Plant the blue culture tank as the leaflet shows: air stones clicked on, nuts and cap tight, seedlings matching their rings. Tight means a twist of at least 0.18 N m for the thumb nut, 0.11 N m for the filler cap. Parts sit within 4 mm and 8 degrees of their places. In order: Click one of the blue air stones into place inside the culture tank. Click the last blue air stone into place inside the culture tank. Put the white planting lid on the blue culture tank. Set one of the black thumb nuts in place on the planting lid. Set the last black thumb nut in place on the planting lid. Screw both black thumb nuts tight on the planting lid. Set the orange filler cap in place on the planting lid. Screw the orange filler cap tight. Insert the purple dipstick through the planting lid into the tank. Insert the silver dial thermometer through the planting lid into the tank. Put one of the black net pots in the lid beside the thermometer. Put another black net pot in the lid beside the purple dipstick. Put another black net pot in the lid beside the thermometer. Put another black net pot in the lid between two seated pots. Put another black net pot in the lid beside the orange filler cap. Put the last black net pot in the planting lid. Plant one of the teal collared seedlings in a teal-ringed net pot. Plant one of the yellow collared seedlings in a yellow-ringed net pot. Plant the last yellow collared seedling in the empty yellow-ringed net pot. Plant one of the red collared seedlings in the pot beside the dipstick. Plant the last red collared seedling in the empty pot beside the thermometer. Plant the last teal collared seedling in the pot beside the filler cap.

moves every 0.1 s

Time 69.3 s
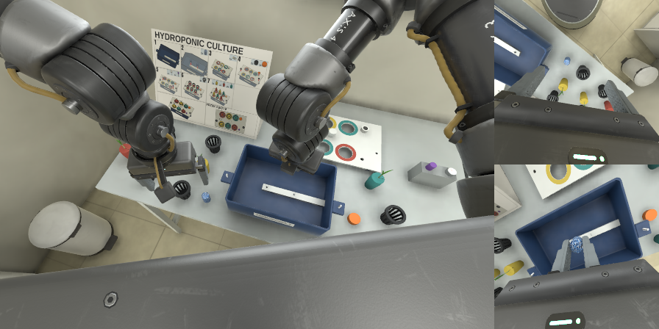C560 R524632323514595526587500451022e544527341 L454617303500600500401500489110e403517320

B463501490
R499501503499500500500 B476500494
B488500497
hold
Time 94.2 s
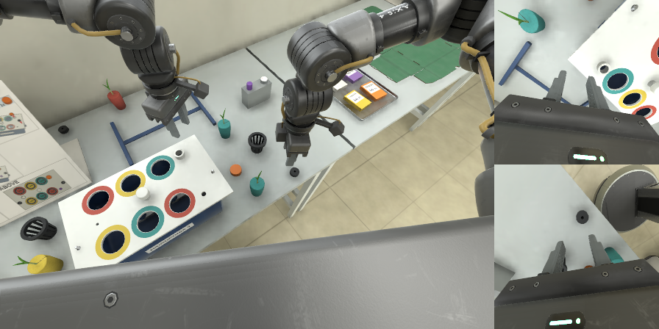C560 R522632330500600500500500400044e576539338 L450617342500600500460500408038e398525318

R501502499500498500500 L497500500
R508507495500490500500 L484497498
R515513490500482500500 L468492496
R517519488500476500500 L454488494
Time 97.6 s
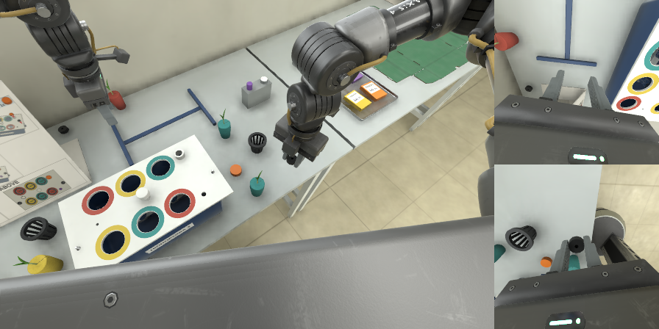C560 R521627324500600500579500439026e576535338 L403613351489599498551504414045e377521306

R462470493500456500500e460466499 L487505523506453507500
R458476492499457500500e453467497 L487505522507453507500e517508513
R455480492500457500500e452473495 L485505522508454507500e518505512
R453485491500458500500e453483495 L484505521509454507500e518507512
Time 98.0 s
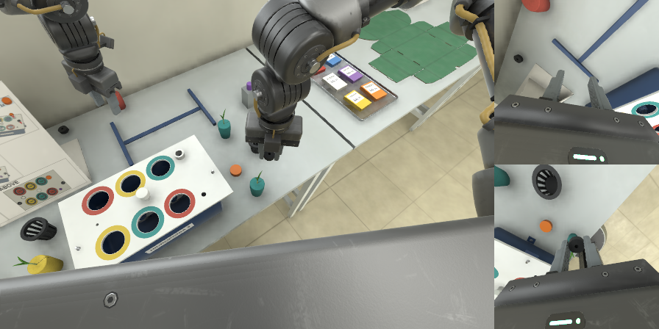C560 R504618321501600500600499494026e559523337 L398615360481598498591516462045e384523311

R452488491500457500500e453489494 L484505521509454507500e517512512
R452491491500457500500e453491493 L484505520510454507500e517512512
R452494491499457500500e454493491 L483505521511455507500e519510512
R451498491499457501500e453496489 L482506519512455507500e518512511
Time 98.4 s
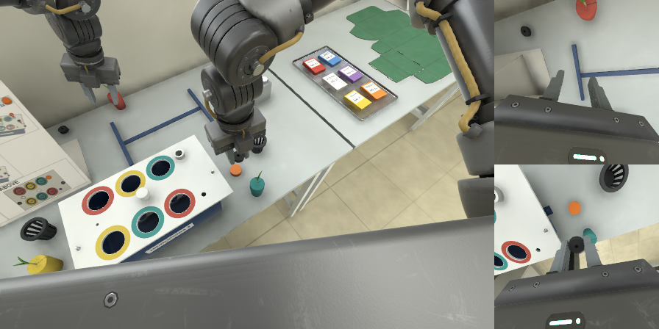C560 R485615318501600500587499550026e540519334 L391618368474597497593526525045e391528316

R453503491500458501500e456502489 L480506518513455508500
R461512493500461501500e463512493 L479506516514454508500
R473520495500467500500e471518496 L479506515514455508500
R487520498500480500500 L477506514515456508500
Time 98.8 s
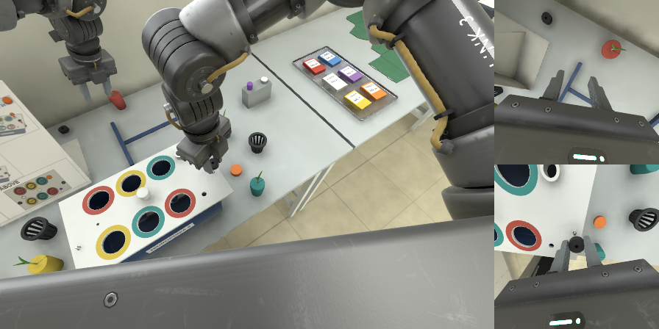C560 R472620315501600500553499585026e525522331 L383620375467594496558524578045e397535320

R496516500 L477506512516456508500
R500509500 L475505508517456508500
R500505500 L474506505517458508500
R500502500 L466507500514467507500
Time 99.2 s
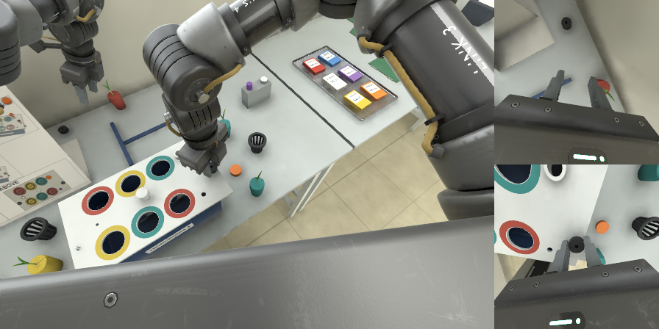C560 R471624316501600500550500586026e522526331 L373623378460591495503507600045e401544323

R500501500 L458509494510478505500
L450511487505489502500
L446514481
L446519478
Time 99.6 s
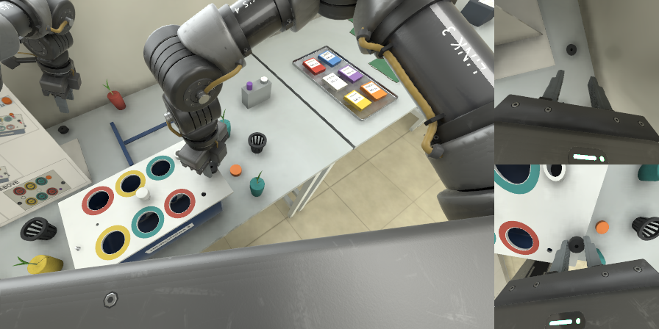C560 R471624315501600500550500586026e523526331 L353627373458591495488500599045e392548320

L451523479
L463529484
L475530490
L488521495
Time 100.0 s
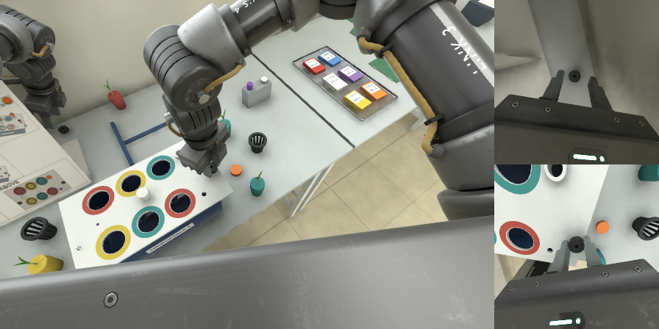C560 R471624316501600500550500586026e523526331 L340638367458591495489500599045e383554315

hold
L500500500
hold
hold
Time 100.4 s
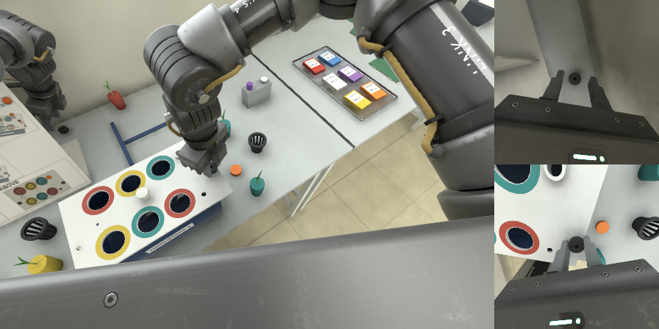C560 R471624316501600500550500586026e522526331 L339639367458591495489500599045e382556315

R500500500500499501500
R500501500
R500503499
R500504499
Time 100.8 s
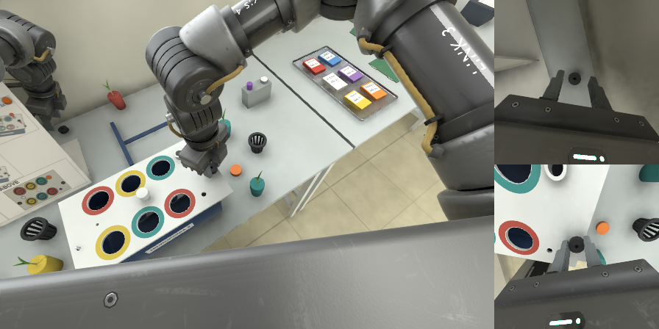C560 R471624315500600500550500587026e523526332 L339639367458591495489500599045e382556315

R500505500
R500504500 L500500500
R500504500
hold
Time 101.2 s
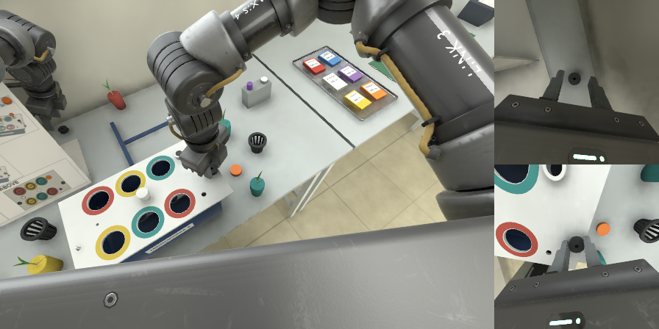C560 R471626315500600500550500587026e522528332 L339639367458591495489500599045e382556315

hold
R500500499500500500512
hold
hold
hold
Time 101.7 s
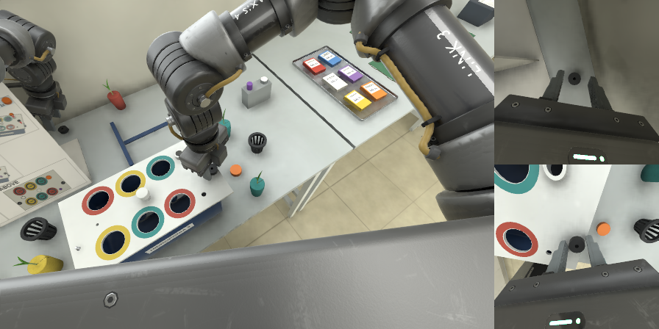C560 R471626315500600500550500587038e522528332 L339639367458591495489500599045e382556315

R501498500 L500501499
R501490500 L500511499
R500478500 L501521499
R500467500 L501524500
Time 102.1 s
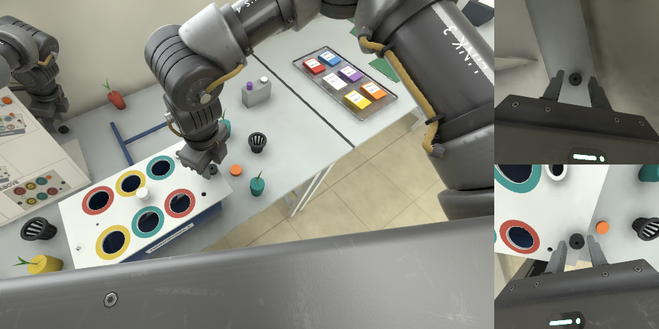C560 R471622315500600500550500587038e523525331 L339643367458591495489500599045e383559315

R500461500 L500519500500500500460
R500462500 L500511500500500500460
R500468500 L500504500501500500460
R500481500 L500501500501500500466
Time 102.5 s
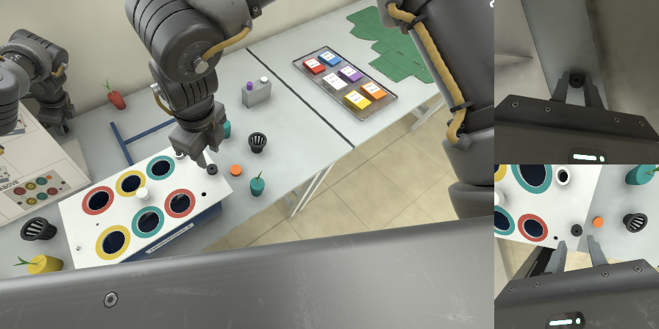C560 R471608315500600500550500587038e526515329 L339649367458591495489500599026e386564316

R500492500
hold
hold
hold
